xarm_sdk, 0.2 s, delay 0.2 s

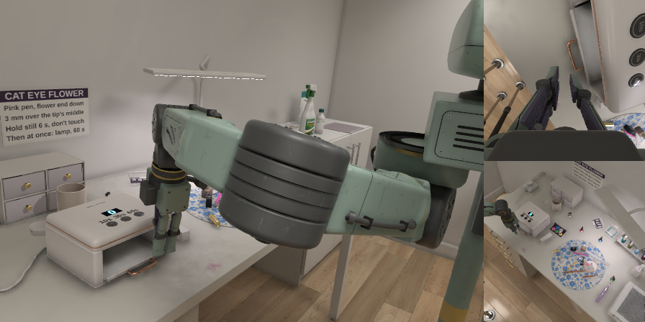R 648 72 82, 14 -8 -99, 86 -49 17, 17. Base. Camera 245 632 458, 39 -88 -28, -90 -42 9
arm.set_servo_cartesian([648.3, 72.3, 82.0, 170.5, 0.2, 60.2])
arm.set_gripper_position(123)
base.move(0.0, 0.0, 0.0)

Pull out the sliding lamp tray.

arm.set_servo_cartesian([667.6, 83.2, 55.5, 168.4, -0.3, 79.8])
base.move(0.1, -0.2, 0.0)
